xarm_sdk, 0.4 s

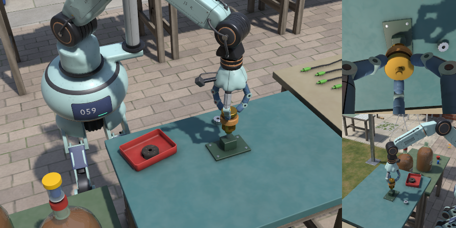R 449 362 150, 0 0 -100, -83 56 0, 41, tips 0 -28 146, 25 14 146, -25 14 146. Camera 1332 -69 871, -77 22 -60, 31 95 -5
arm.set_servo_cartesian([448.6, 361.8, 150.5, 179.9, -0.1, -123.9])
arm.set_gripper_position(244)
arm.move_thumb(0.0, -28.3, 146.0)
arm.move_index(25.3, 13.5, 146.0)
arm.move_middle(-24.5, 14.0, 145.8)

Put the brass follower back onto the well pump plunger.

arm.set_servo_cartesian([448.7, 361.0, 141.6, 179.9, 0.0, -123.9])
arm.set_gripper_position(157)
arm.move_thumb(0.0, -18.8, 142.7)
arm.move_index(13.3, 5.7, 141.0)
arm.move_middle(-13.0, 8.7, 141.8)
